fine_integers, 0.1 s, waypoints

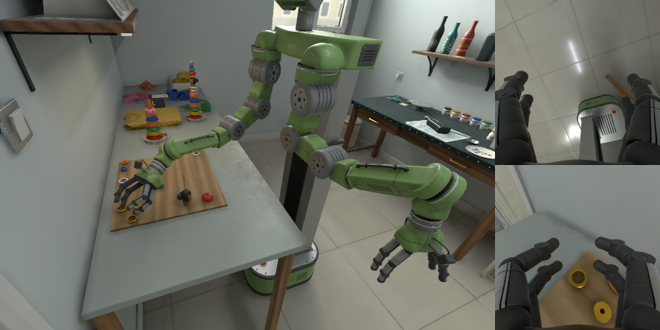R 715 145 85, 69 58 -42, 64 -76 0, 46, tips 18 -31 146, 18 31 146, -18 31 147, -18 -31 147. L 29 660 124, -2 19 -98, 93 -36 -9, 126, tips 18 74 147, 18 -74 147, -18 -74 147, -18 74 147. Base. Camera 556 833 664, -31 -77 -56, -94 35 4
71496,14461,8498,-22339,-8182,-14256,4630,1842,-3125,14647,1842,3105,14610,-1842,3060,14652,-1842,-3061,14664,2915,65963,12368,-24529,-16757,-1283,12610,1842,7399,14658,1842,-7407,14654,-1842,-7408,14654,-1842,7407,14654,0,0,0

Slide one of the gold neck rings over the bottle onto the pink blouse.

71500,14474,8097,-22344,-8187,-14253,4618,1842,-3090,14735,1842,3144,14598,-1842,3086,14713,-1842,-3093,14725,2951,65882,12418,-24534,-16762,-1292,12610,1842,7401,14657,1842,-7409,14653,-1842,-7409,14653,-1842,7408,14653,-2,13,1
